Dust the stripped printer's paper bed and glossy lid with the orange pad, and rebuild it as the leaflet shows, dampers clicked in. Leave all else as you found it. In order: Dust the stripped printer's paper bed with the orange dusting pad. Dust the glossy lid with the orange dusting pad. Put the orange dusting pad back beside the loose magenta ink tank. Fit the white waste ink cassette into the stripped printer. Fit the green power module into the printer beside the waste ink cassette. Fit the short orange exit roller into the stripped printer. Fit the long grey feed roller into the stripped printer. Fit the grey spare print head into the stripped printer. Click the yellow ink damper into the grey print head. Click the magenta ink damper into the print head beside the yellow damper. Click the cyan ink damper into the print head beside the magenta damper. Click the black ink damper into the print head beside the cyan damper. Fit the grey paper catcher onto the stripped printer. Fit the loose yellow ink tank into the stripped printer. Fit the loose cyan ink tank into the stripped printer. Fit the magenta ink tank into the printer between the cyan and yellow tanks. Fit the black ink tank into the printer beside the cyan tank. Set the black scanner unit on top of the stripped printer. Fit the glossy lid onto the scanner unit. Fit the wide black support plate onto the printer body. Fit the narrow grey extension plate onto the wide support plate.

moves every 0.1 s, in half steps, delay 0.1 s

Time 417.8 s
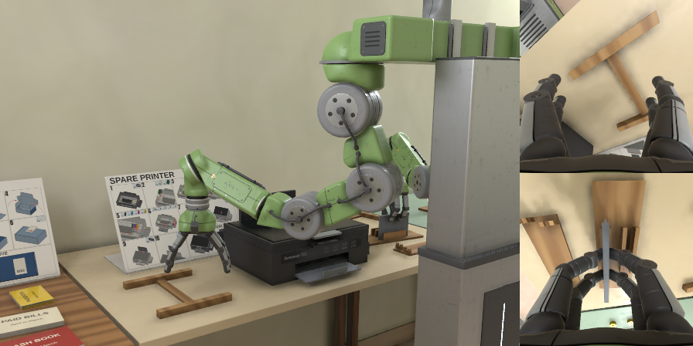C509 R614620722499600502454497589000t519493646i518507646m482506646r482492646e624574646 L461618587500600500400500499126t519574647i518426646m482426647r482574647e528576554

R500482496i500464475
R500470496
R502458498
R502458498
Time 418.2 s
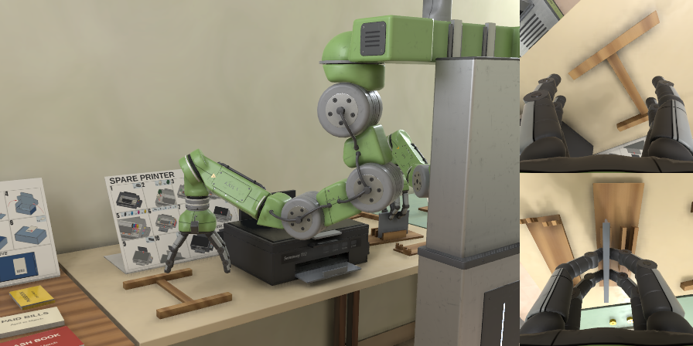C509 R614616722499600503454497589000t519494646i518507646m482506646r482493646e624572646 L461618587500600500400500499126t519574647i518426646m482426647r482574647e528576554

R502468498
R500480498
R500486498
hold
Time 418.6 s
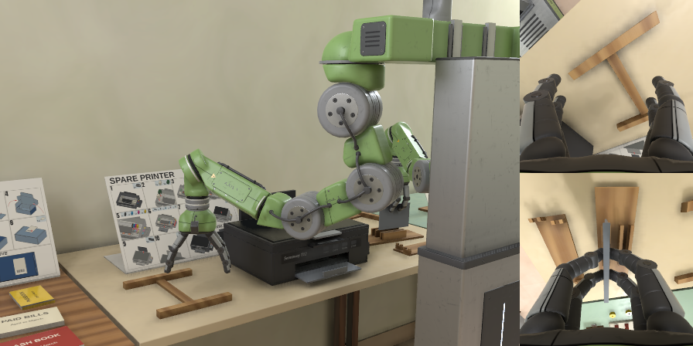C509 R614611722499600503454497589000t519494646i518507646m482506646r482493646e624570647 L461618587500600500400500499126t519574647i518426646m482426647r482574647e528576554

hold
hold
hold
R492490497500498502500
R480482494502496504500
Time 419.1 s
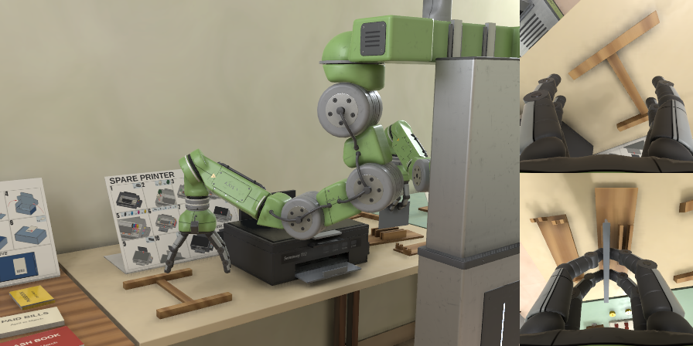C509 R614610722498600502454497589000t519494646i518507646m482506646r482493646e624569647 L461618587500600500400500499126t519574647i518426646m482426647r482574647e528576554

R457472488505490507500
R436464480507486509500
R414456474507482511500
R404452473507480511500
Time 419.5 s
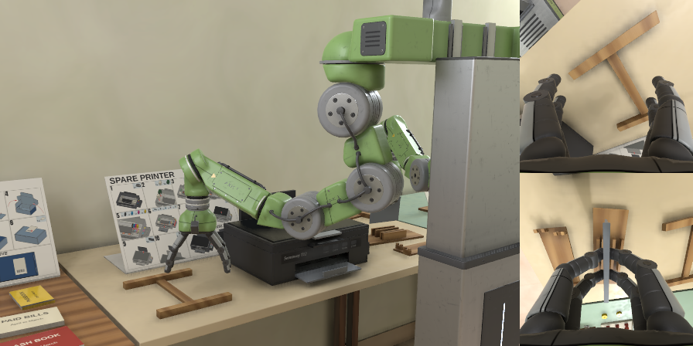C509 R601603719493600506447491584000t519494646i518507646m482506646r482493646e620569645 L461618587500600500400500499126t519574647i518426646m482426647r482574647e528576554

R400450471507480509500
R398450471506484505500i500463474m500463474
R398448469502488500500
R401448467500490498500
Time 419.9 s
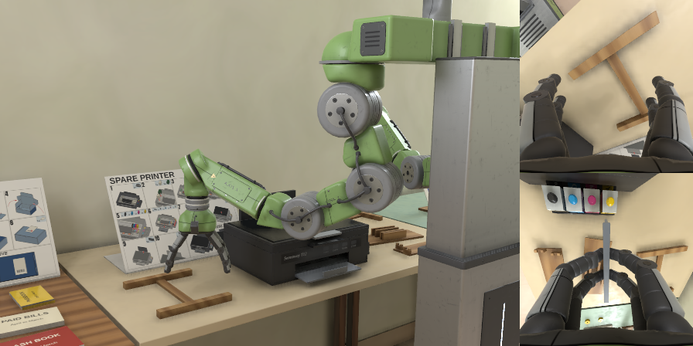C509 R583595714489599509438486577000t519494646i518507646m482506646r482493646e615567643 L461618587500600500400500499126t519574647i518426646m482426647r482574647e528576554

R409450467498492496500
R418456470497494494500
R440466476
R459476482498498498500
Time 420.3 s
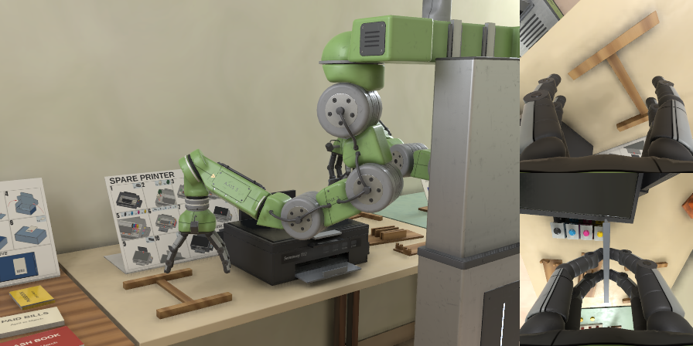C509 R565585708492599507434490574000t519494646i518507646m482506646r482493646e605558644 L461618587500600500400500499126t519574647i518426646m482426647r482574647e528576554

R471482487498498498500
R467480487498498498500
R448472481496498496500
R424464473497498494500
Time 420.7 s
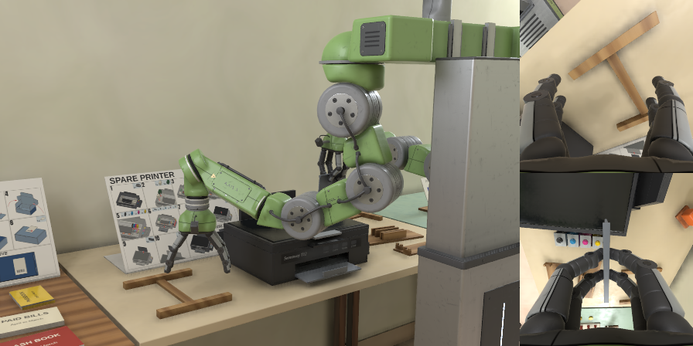C509 R557581706494600506433492574000t519494646i518507646m482506646r482493646e600553644 L461618587500600500400500499126t519574647i518426646m482426647r482574647e528576554

R406460469497500494500
R397460466497502494500
R392464468496502496500
R392472470496504498500
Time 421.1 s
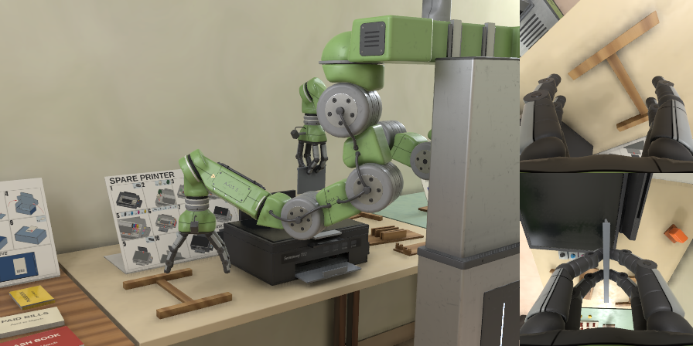C509 R537574700500600502433498574000t519494646i518507646m482506646r482493646e589542646 L461618587500600500400500499126t519574647i518426646m482426647r482574647e528576554

R392484474498508500500
R394490476500512502500
R405498481500512504500
R423502485500510504500
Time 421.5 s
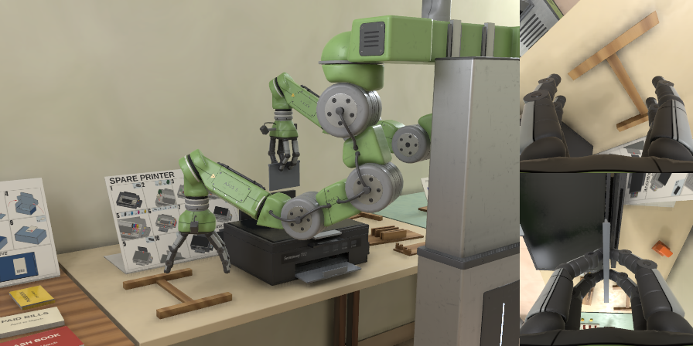C509 R513571694501600500438501578000t519494646i518507646m482506646r482493646e569535649 L461618587500600500400500499126t519574647i518426646m482426647r482574647e528576554

R451506489
R474506494502504504500
R492508497t499526484m500463475
R500506500
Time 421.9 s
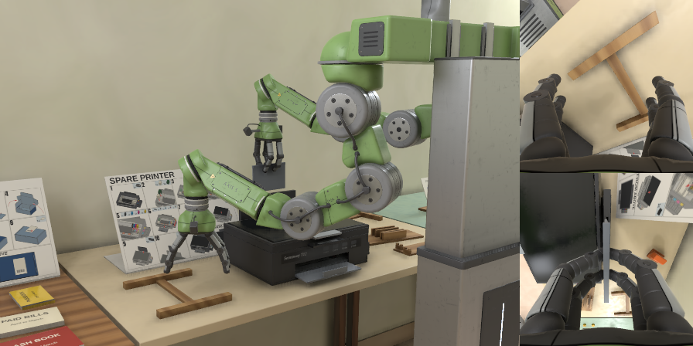C509 R505573693500600500441500581000t519494646i518507646m482506646r482493646e564534649 L461618587500600500400500499126t519574647i518426646m482426647r482574647e528576554

Re506462497
hold
hold
R504498498
hold
